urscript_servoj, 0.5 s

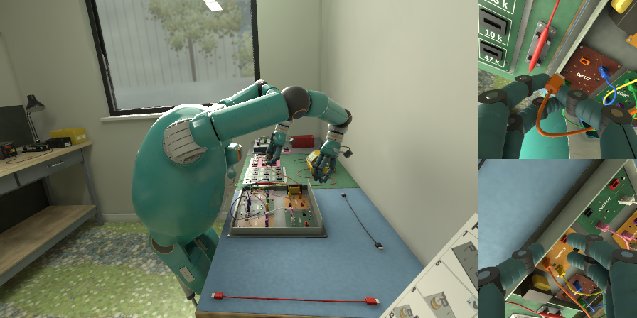R joints 127 19 -112 57 -44 88 7, 486 18 123, -31 -16 -94, -66 -68 33, 24, tips 0 -23 146, 12 18 147, -12 18 147. L joints 120 81 -102 131 -60 75 -3, 293 203 136, -36 -6 -93, 37 -92 -8, 0, tips 0 6 143, 12 -16 148, -12 3 141. Torso joints 437. Base. Camera 305 -937 501, -13 95 -28, 99 11 -8
servoj([2.2140, 0.3235, -1.9634, 1.0017, -0.7630, 1.5337, 0.1201]) # right
rq_move(206) # right
set_thumb([0.000, -0.023, 0.146]) # right
set_index([0.012, 0.018, 0.147]) # right
set_middle([-0.012, 0.018, 0.147]) # right
servoj([2.0871, 1.4075, -1.7772, 2.2830, -1.0474, 1.3048, -0.0488]) # left
rq_move(255) # left
set_thumb([0.000, 0.006, 0.143]) # left
set_index([0.012, -0.016, 0.148]) # left
set_middle([-0.012, 0.003, 0.141]) # left
set_torso([0.437])
set_base([0.000, 0.000, 0.0000])

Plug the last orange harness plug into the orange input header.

servoj([2.2590, 0.7354, -2.0990, 1.3100, -0.8161, 1.2285, 0.4135]) # right
rq_move(213) # right
set_thumb([0.000, -0.019, 0.145]) # right
set_middle([-0.012, 0.017, 0.147]) # right
servoj([2.1062, 0.9226, -1.8514, 2.2224, -1.1531, 1.2887, 0.3977]) # left
set_thumb([0.000, -0.021, 0.124]) # left
set_index([0.012, 0.015, 0.132]) # left
set_middle([-0.012, 0.016, 0.133]) # left
set_base([0.000, 0.000, 0.0004])
